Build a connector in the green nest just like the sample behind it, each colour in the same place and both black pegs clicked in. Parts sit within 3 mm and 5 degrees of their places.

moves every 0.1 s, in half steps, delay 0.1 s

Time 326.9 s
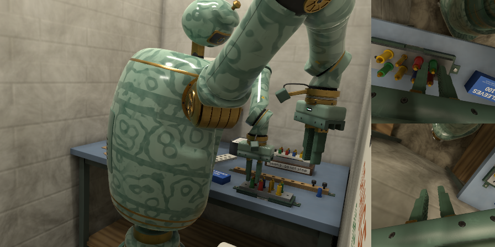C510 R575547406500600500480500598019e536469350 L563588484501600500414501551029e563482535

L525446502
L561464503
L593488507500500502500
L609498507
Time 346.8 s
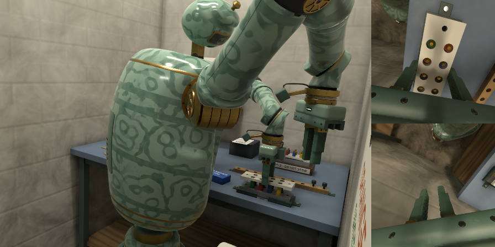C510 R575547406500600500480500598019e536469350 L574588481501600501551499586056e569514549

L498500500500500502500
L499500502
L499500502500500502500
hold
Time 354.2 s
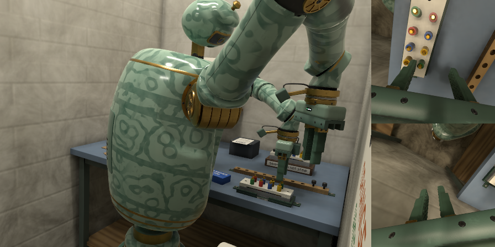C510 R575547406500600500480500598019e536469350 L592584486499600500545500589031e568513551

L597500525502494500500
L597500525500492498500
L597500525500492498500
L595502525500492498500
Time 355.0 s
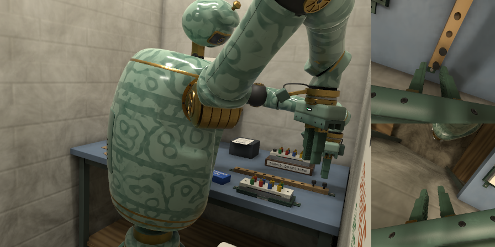C510 R575547406500600500480500598019e536469350 L631587496498600500536501593026e572522535

hold
L502502500
hold
hold
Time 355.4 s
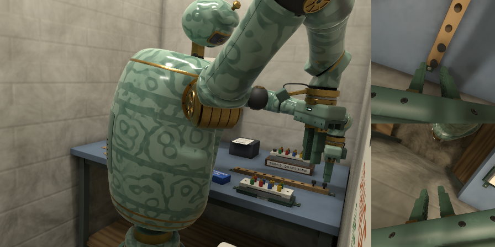C510 R575547406500600500480500598019e536469350 L632588496499600500536500593026e572523533

L499510502
L497520505500500498500
L497524503
L498522500
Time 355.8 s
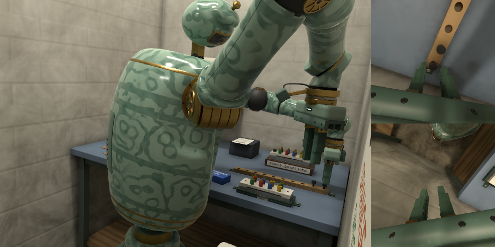C510 R575547406500600500480500598019e536469350 L632592496500600500536500593026e572525534

hold
L500502500
hold
L498500500500500500474
hold
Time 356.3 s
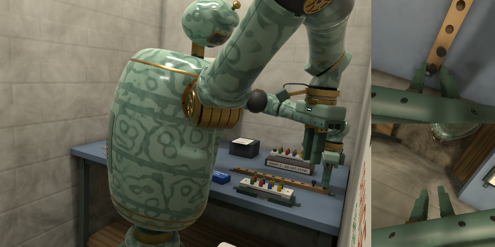C510 R575547406500600500480500598019e536469350 L632594496500600500536500593026e572527534

hold
hold
L500490500
L500474500
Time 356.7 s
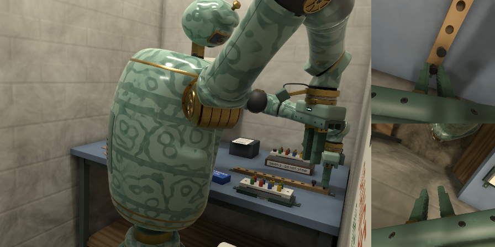C510 R575547406500600500480500598019e536469350 L632594496500600500536500593015e572526534

L500460498500496500500
L500450500500488500500
L488446493500478500500
L466448482500472500500
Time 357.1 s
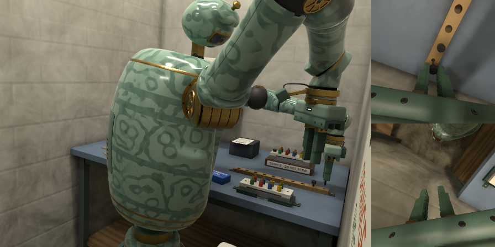C510 R575547406500600500480500598019e536469350 L632584496500600500530500595015e572520536

L444460469500470500500
L427480457500468500500
L417494451500466502500
L413500450499464502500e495462505
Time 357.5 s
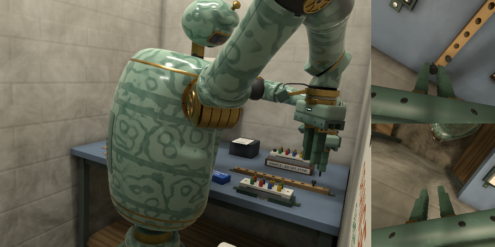C510 R575547406500600500480500598019e536469350 L618578489501600500507500600015e570512542

L410500449498464500500e496462499
L410498449498466500500e498466490
L415502452499468502500
L423506456500470502500
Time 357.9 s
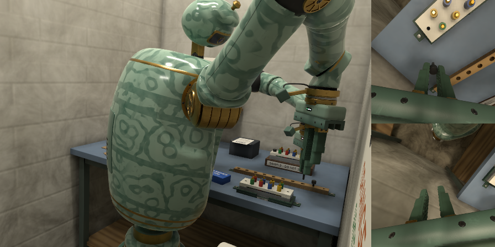C510 R575547406500600500480500598019e536469350 L599578478501600500480500598015e570504540

L442516467500478500500
L471530483
L490532494499498502500
hold
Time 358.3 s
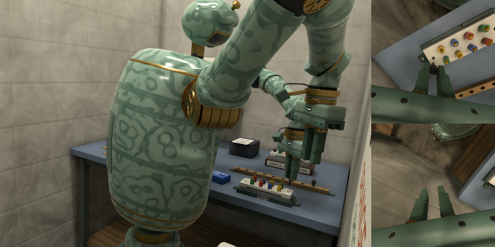C510 R575547406500600500480500598019e536469350 L589583472500600500468500595015e570504537

hold
hold
hold
L500502500
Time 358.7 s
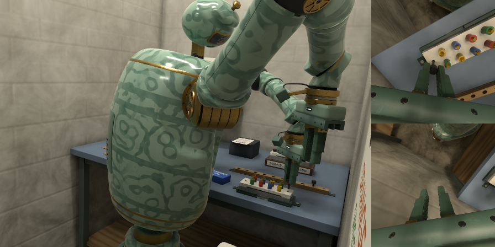C510 R575547406500600500480500598019e536469350 L589584472500600500468500595015e570505537

L500506500
L498508500
L498510500
L500510500
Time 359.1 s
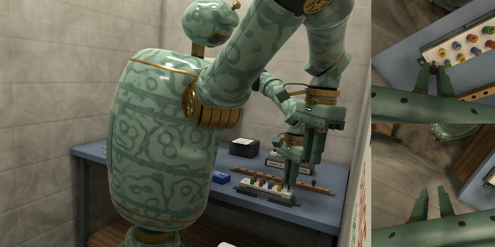C510 R575547406500600500480500598019e536469350 L589586472500600500468500595015e571506537

L500508500
L500508500
L500510498
L498510499
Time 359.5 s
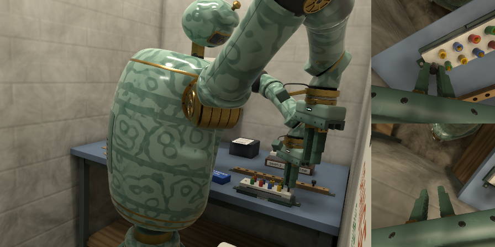C510 R575547406500600500480500598019e536469350 L589588472500600500468500595015e571507536

L498508500
L498508500
L498506500500500500500
hold
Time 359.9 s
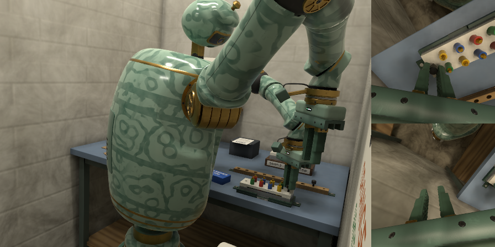C510 R575547406500600500480500598019e536469350 L589589472500600500468500595015e571508536

hold
L498510500
L498516500
L498518500
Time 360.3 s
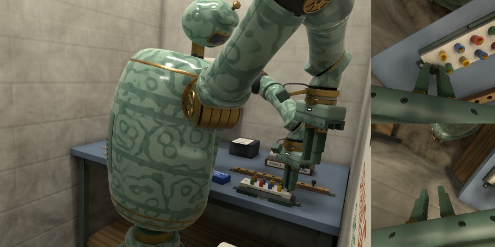C510 R575547406500600500480500598019e536469350 L589590472500600500468500595015e571509536

L498522500
hold
hold
L498504500
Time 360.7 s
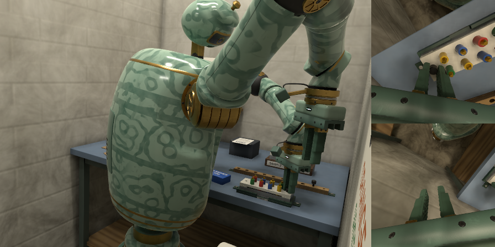C510 R574547406500600500480500598019e536469350 L589592472500600500468500595015e571510536

L498498500
hold
hold
hold
hold
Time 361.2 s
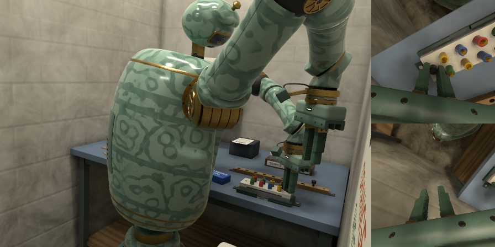C510 R575547406500600500480500598019e536469350 L589592472500600500468500595015e571510536

L498498500500500500510
L498498500500500500506
L500498500
hold
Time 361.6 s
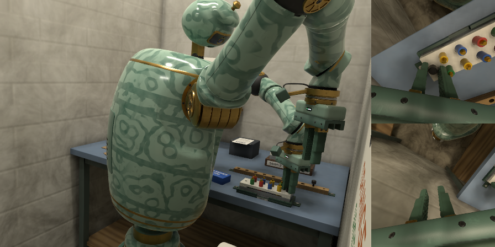C510 R575547406500600500480500598019e536469350 L589591472500600500468500595021e571510536

L500490500
L498476500500498500500
L506468507500490500505
L521468517500480500500
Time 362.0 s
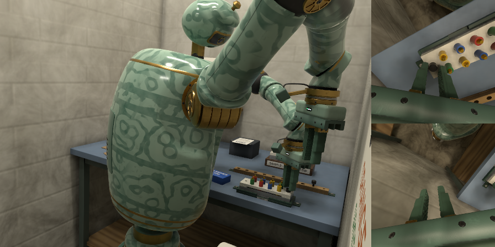C510 R575547406500600500480500598019e536469350 L590587473500600500464500593024e571507537

L542478537500470500500
L566490557500462500500
L580498568500456500500
L582500572502454500500
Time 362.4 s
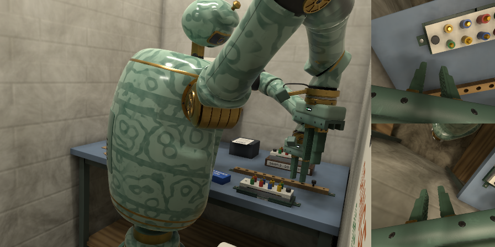C510 R575547406500600500480500598019e536469350 L603584483500600499440500580026e570505542

L582500572502454500500
L582498572500454498500
L569506561500462498500
L546520542502476500500
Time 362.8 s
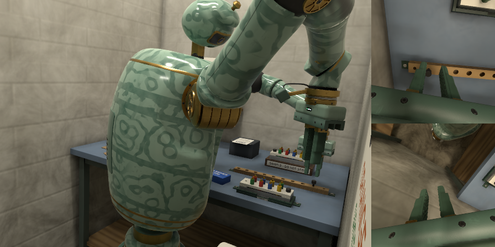C510 R575547406500600500480500598019e536469350 L621585498500600499417500556026e570509544

L524520521502488500500
L508510506
hold
hold
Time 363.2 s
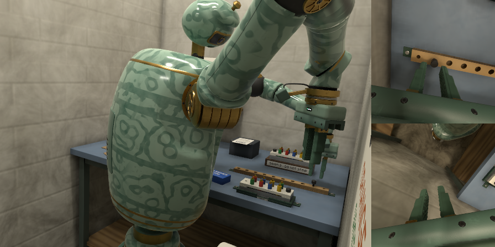C510 R575547406500600500480500598019e536469350 L624588501500600500414500552026e570512543

hold
hold
L500498498
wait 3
L496512501
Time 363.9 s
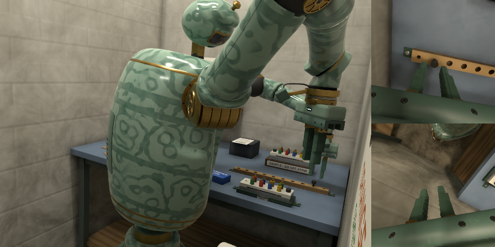C510 R575547406500600500480500598019e536469350 L624588501500600500414500552026e570511543

L494524501
L496530501
L498526500
L498514499
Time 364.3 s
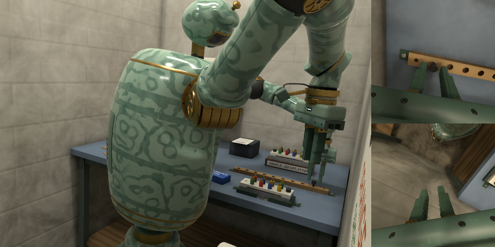C510 R575547406500600500480500598019e536469350 L624593501500600500414500552026e570515543

L498504500
hold
L500500500500498498474
hold
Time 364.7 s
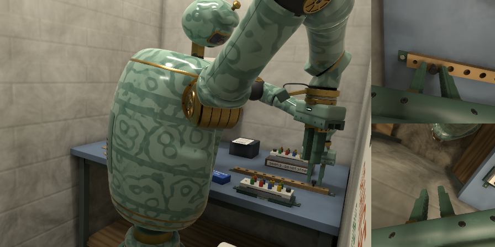C510 R575547406500600500480500598019e536469350 L623594501500600500414500551018e570515543

L498498500500500500500
hold
L500496500
L500482500
L500466500500502500500
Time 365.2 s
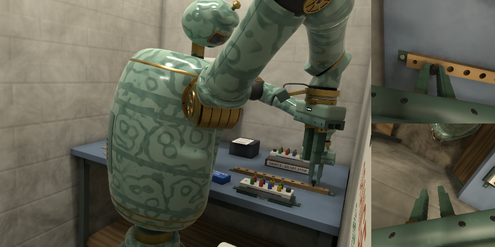C510 R575547406500600500480500598019e536469350 L623593501500600500414500551015e570514543

L498450500500508500500
L493440498500514500500
L467444494500520500500
L439456489500524502500
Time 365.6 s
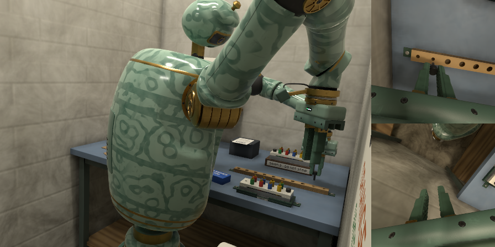C510 R575547406500600500480500598019e536469350 L622582501501600500418501558015e569507547

L416474487500528502500
L401492484500528502500
L397500483500528502500
L397500483499528502500
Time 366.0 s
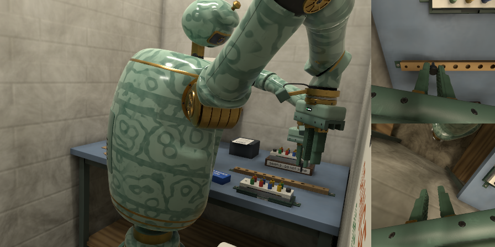C510 R575547406500600500480500598019e536469350 L603578497501600500432501573015e564500555

L394500482499528502500
L394500482500528502500
L394500482500528502500
L396500481500528502500
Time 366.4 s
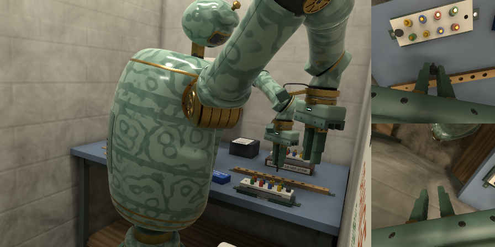C510 R575547406500600500480500598019e536469350 L580578494501600500449501586015e562496558

L400502482500528502500
L411508484499524502500
L444524490499514502500
L476536494
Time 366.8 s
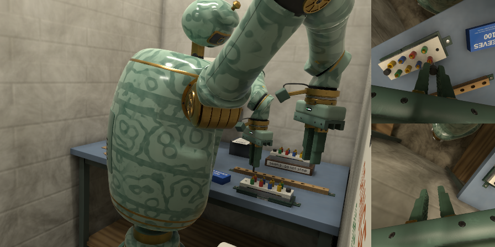C510 R575547406500600500480500598019e536469350 L560579491501600500466501594015e563496556

L491526498
L498508500
L498500500
hold
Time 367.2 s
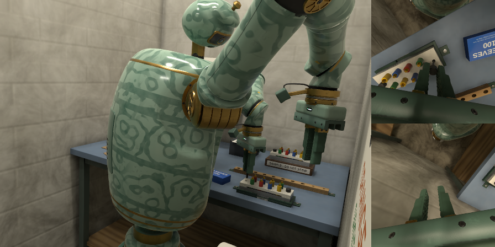C510 R575547406500600500480500598019e536469350 L559584490500600500467500594015e564498555

hold
L498504500
L496508501
L496510499
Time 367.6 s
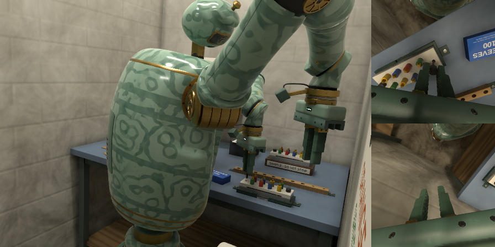C510 R575547406500600500480500598019e536469350 L558585490500600500467500594015e564499555

L498510499
L500510500
L500510500
L500508500
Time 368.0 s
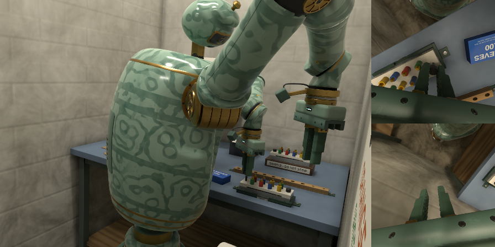C510 R575547406500600500480500598019e536469350 L558587490500600500467500594015e565501554

L500508500
L498510500
L498510500
L498508500
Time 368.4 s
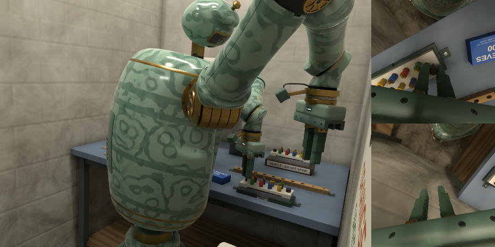C510 R575547406500600500480500598019e536469350 L558589490500600499467500594015e565502554

hold
hold
hold
L498508500
L498516500
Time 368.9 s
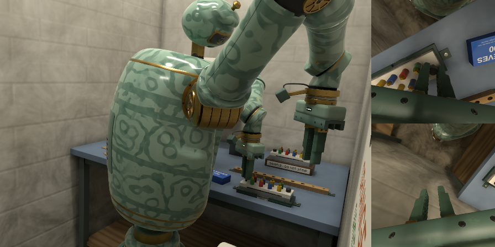C510 R575547406500600500480500598019e536469350 L558589490500600499467501594015e565503554

L498518500
L498522500
hold
hold
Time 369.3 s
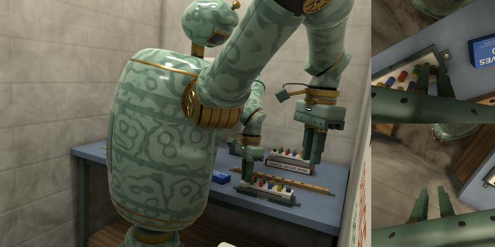C510 R574547406500600500480500598019e536469350 L558592490500600499467500594015e566504554

L498504500
L498498500
hold
hold
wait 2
